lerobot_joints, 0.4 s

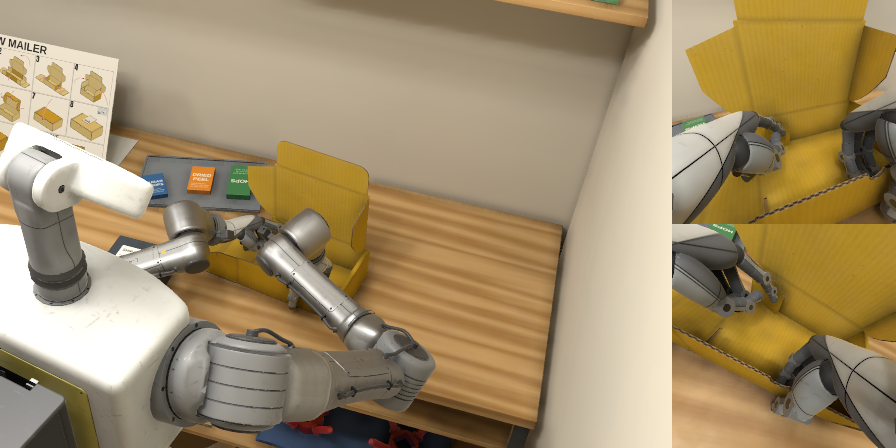R joints 47 26 -61 95 38 -84 73, 613 -37 817, -34 9 -94, 94 -4 -34, 13, tips 15 31 135, 23 60 132, 6 61 130, -11 62 129. L joints 24 23 -38 97 18 -48 60, 672 63 834, 11 -53 -84, -99 -1 -12, 0, tips 27 -85 102, 31 -116 132, 6 -44 71, -11 -41 63. Torso joints 767. Base. Camera -461 -586 2111, 68 30 -67, 45 -89 6
{"right_j1.pos": 46.6, "right_j2.pos": 26.0, "right_j3.pos": -60.8, "right_j4.pos": 94.9, "right_j5.pos": 38.1, "right_j6.pos": -83.7, "right_j7.pos": 73.5, "right_grip.pos": 12, "right_thumb_x.pos": 15.3, "right_thumb_y.pos": 31.3, "right_thumb_z.pos": 134.6, "right_index_x.pos": 23.4, "right_index_y.pos": 59.9, "right_index_z.pos": 131.7, "right_middle_x.pos": 6.1, "right_middle_y.pos": 60.8, "right_middle_z.pos": 130.3, "right_ring_x.pos": -10.9, "right_ring_y.pos": 61.6, "right_ring_z.pos": 129.4, "left_j1.pos": 23.7, "left_j2.pos": 23.2, "left_j3.pos": -38.1, "left_j4.pos": 97.1, "left_j5.pos": 17.6, "left_j6.pos": -48.3, "left_j7.pos": 60.1, "left_grip.pos": 0, "left_thumb_x.pos": 27.2, "left_thumb_y.pos": -85.4, "left_thumb_z.pos": 101.8, "left_index_x.pos": 30.7, "left_index_y.pos": -116.0, "left_index_z.pos": 131.6, "left_middle_x.pos": 5.7, "left_middle_y.pos": -43.8, "left_middle_z.pos": 70.7, "left_ring_x.pos": -10.5, "left_ring_y.pos": -40.6, "left_ring_z.pos": 63.4, "t1.pos": 767.4, "forward.pos": 0.0, "left.pos": 0.0, "turn_left.pos": 0.0}

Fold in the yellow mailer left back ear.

{"right_j1.pos": 45.9, "right_j2.pos": 25.8, "right_j3.pos": -60.9, "right_j4.pos": 93.8, "right_j5.pos": 38.8, "right_j6.pos": -82.8, "right_j7.pos": 73.1, "right_grip.pos": 21, "right_thumb_x.pos": 15.9, "right_thumb_y.pos": 32.9, "right_thumb_z.pos": 134.5, "right_index_x.pos": 24.3, "right_index_y.pos": 69.4, "right_index_z.pos": 134.8, "right_middle_x.pos": 6.9, "right_middle_y.pos": 70.5, "right_middle_z.pos": 135.3, "right_ring_x.pos": -11.0, "right_ring_y.pos": 66.1, "right_ring_z.pos": 131.5, "left_j1.pos": 24.7, "left_j2.pos": 21.7, "left_j3.pos": -38.3, "left_j4.pos": 95.3, "left_j5.pos": 15.0, "left_j6.pos": -49.2, "left_j7.pos": 60.4, "left_grip.pos": 0, "left_thumb_x.pos": 27.4, "left_thumb_y.pos": -85.2, "left_thumb_z.pos": 102.6, "left_index_x.pos": 31.0, "left_index_y.pos": -116.7, "left_index_z.pos": 131.4, "left_middle_x.pos": 5.8, "left_middle_y.pos": -43.5, "left_middle_z.pos": 69.3, "left_ring_x.pos": -10.4, "left_ring_y.pos": -41.0, "left_ring_z.pos": 64.0, "t1.pos": 766.4, "forward.pos": 0.0, "left.pos": 0.0, "turn_left.pos": 0.0}
